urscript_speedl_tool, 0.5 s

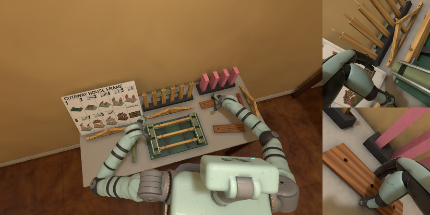R 350 1162 576, 0 100 0, -25 0 97, 52, tips 14 8 105, 18 72 106, 4 72 105. L -125 1047 364, 0 100 0, -14 0 -99, 67, tips 12 0 105, 18 -79 105, 3 -79 105. Base. Camera 1175, -2 91 42, 100 2 0

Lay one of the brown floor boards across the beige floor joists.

speedl(in_tool([0.000, 0.000, 0.000, 0.00, 0.00, 0.00]), a=5) # right
rq_move(148) # right
set_thumb([0.003, 0.017, -0.001]) # right
set_index([0.000, -0.011, -0.002]) # right
set_middle([0.000, -0.021, -0.003]) # right
speedl(in_tool([0.000, 0.000, 0.000, 0.00, 0.00, 0.00]), a=5) # left
rq_move(44) # left
set_thumb([0.000, 0.000, 0.000]) # left
set_index([0.000, 0.000, 0.000]) # left
set_middle([0.000, 0.000, 0.000]) # left
set_base([0.000, 0.000, 0.000])
